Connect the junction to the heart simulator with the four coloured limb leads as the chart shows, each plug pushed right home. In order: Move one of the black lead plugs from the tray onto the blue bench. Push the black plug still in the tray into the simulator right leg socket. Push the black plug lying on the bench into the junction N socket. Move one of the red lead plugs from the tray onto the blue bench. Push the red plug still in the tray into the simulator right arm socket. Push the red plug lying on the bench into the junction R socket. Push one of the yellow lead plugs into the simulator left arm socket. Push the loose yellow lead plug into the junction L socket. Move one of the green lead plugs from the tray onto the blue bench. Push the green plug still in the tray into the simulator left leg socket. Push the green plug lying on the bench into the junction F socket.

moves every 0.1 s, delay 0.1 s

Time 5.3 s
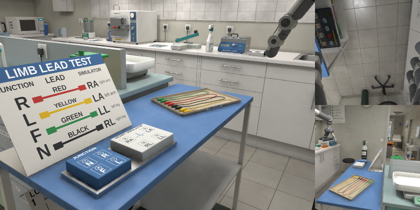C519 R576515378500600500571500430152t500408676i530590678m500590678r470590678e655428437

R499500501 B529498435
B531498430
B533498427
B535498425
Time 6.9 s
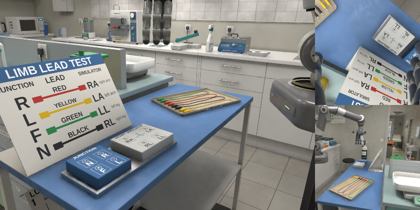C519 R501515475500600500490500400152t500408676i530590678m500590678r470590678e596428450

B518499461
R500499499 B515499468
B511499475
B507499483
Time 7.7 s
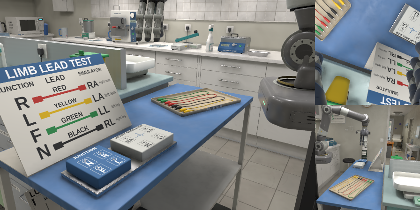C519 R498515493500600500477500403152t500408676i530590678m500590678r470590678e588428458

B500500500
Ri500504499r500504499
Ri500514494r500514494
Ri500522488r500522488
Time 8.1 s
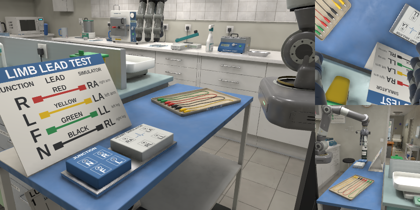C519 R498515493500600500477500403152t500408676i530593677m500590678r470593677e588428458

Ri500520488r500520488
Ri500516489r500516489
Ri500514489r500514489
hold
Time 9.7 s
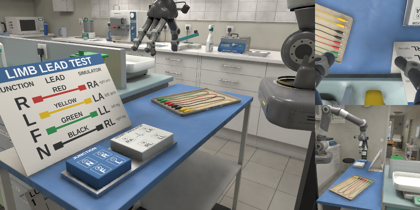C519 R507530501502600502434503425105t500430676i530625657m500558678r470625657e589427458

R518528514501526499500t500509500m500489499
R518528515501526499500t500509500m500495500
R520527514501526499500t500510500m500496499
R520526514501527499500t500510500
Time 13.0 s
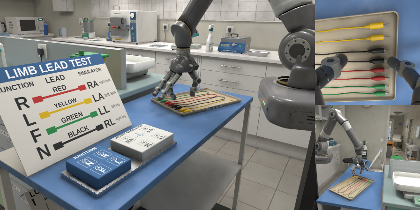C519 R529583531504600501412504453070t500452674i530625657m500545676r470625657e574440485

hold
hold
R500499500500500500500
hold
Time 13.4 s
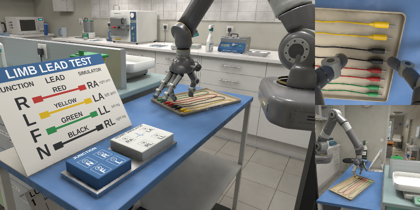C519 R529584532503600502417504444070t500452674i530625657m500545676r470625657e575440487

hold
R500506501
R499513501
R499516501
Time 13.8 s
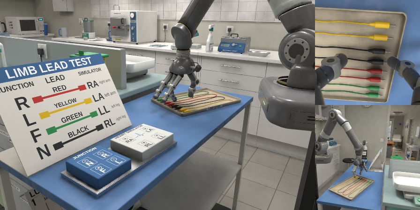C519 R529585533503600502417504444070t500452674i530625657m500545676r470625657e574441487

R499515501
R500513500
R501511501
R505506504
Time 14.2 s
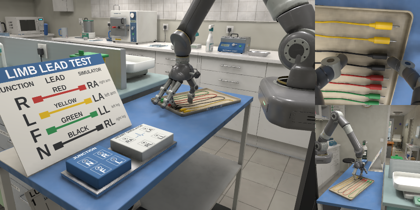C519 R529592533503600502417504444070t500452674i530625657m500545676r470625657e571444491

R510502507
R515500509
R516500510
R517501511m500498500
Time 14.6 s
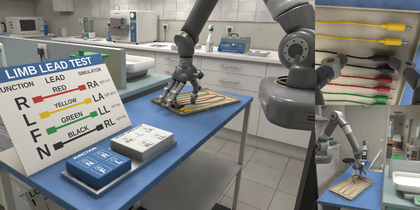C519 R532593535503600502417503444071t500452674i530625657m500547676r470625657e573445492

R517501511
R517500511m500498501
R516500511
R514500510m500498501
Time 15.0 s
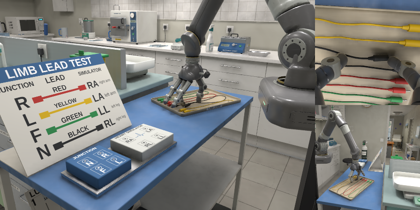C519 R541593541503600501417503444071t500453674i530625657m500547677r470625657e577444495

R512500508m500497500
R506497504
R501493501
R498490499m500499500
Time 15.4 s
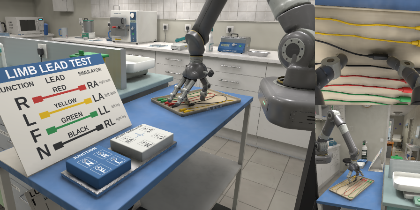C519 R545592544503600501417503444069t500453674i530625657m500545677r470625657e579444496

R498491499m500501500
R499495500
R500498500
hold
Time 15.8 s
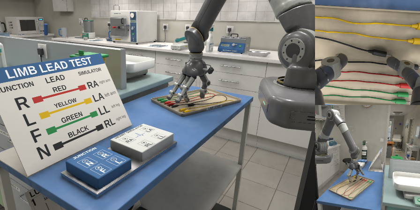C519 R544589543503600502417504444069t500453674i530625657m500545677r470625657e580442494

hold
R500500500500503500500t500503495m500497494
R499501500500508501500t500508489m500489483
R498501499500513501500t500511484m500489484
R498501499500518500500t500511488m500490490
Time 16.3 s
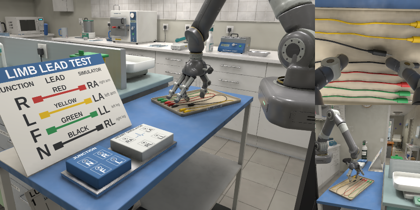C519 R544589543503600502414503449060t500456670i530625657m500539670r470625657e580442494

R497502498500524500500m500490498
R498503498501529501500t500504497m500489499
R498503498501532501500t500502500m500495500
R497502498500533501500t500504502m500496500
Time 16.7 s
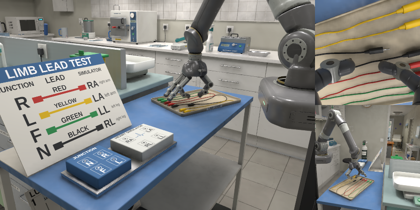C519 R543590543502600501402503482034t500468656i530625657m500526660r470625657e577443492

R496502498500534501500t500506501
R497503498500534501500t500503500m500498499
R497503497500534501500t500506498i500495504m500492496r500495504
R497502497501534501500t500501500i500501500m500499500r500500501
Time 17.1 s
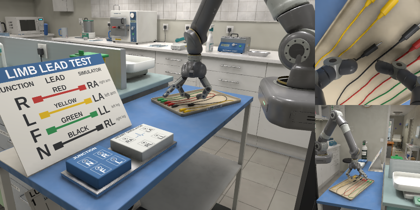C519 R542591542501600500406501535027t500472658i530625657m500522660r470625657e572443490

R497502498501532501500t500503499i500498502m500495498r500498502
R497502498500530501500t500502501i500502498m500503502r500503498
R498502499500526501500
R498501499501520501500
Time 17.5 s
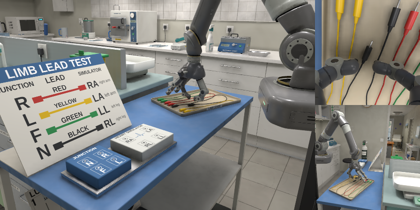C519 R540592541500600500435500576020t500475657i530623658m500518658r470623658e568444487

R499501499501514500500
R499501499500509500500
hold
R500500500500501500500
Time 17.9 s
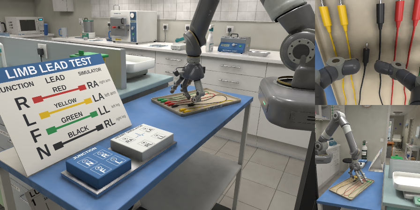C519 R540592540500600501455499589022t500476658i530624657m500521660r470625657e565445485

hold
hold
R501505500
R502511499
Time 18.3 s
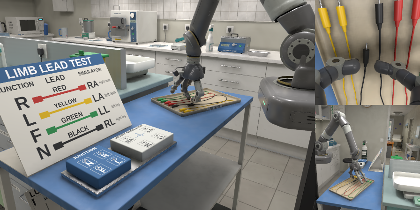C519 R540592540500600501456499590022t500476658i530624657m500521660r470625657e565445485

R502515499
R501515500
R501511500
R500507500
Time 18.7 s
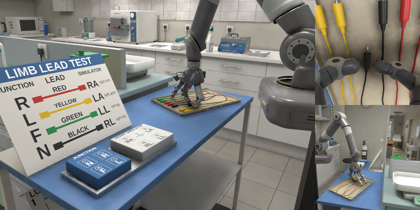C519 R540598540500600501456499590022t500476658i530624657m500521660r470625657e563447489

hold
R500504499m500501501
hold
hold
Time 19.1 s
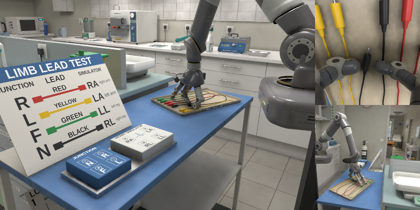C519 R540599540500600501456499590021t500476657i530624657m500521659r470625657e563448489

R500503500
R500502500
Rt500500501
hold
Rm500502502
Rt500500502
Rt500504501m500497501
Rt500505500m500496500
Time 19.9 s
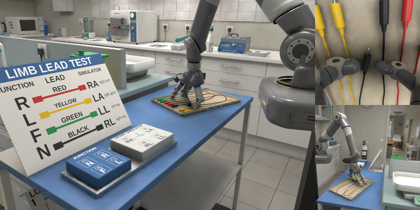C519 R540599540500600501456499590021t500476658i530624657m500521660r470625657e563448489

Rm500495500
Rt500504500m500495500
Rm500495500
Rt500503500m500495500
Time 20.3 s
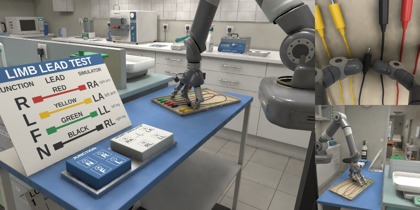C519 R540599540500600501456499590013t500481658i530624657m500517660r470625657e563448489

Rt500503500m500495500
Rt500504500m500495500
Rt500500499m500498500
Rt500502499i500497503m500495498r500497502
